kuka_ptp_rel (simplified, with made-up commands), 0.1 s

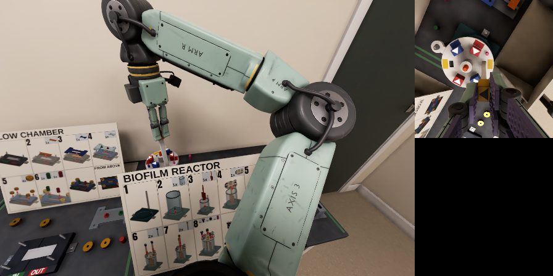R joints 42 122 -59 101 -50 109 123, 579 137 319, 0 1 -100, -75 -66 0, 13. Torso joints 598. Base. Camera 243 0 543, 80 0 -60, 0 -100 0

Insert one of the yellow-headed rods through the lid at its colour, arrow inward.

PTP_REL {A1 0.50, A2 -1.05, A3 -0.96, A4 2.31, A5 -0.84, A6 -1.66, A7 0.48}
GRIP(0.4)
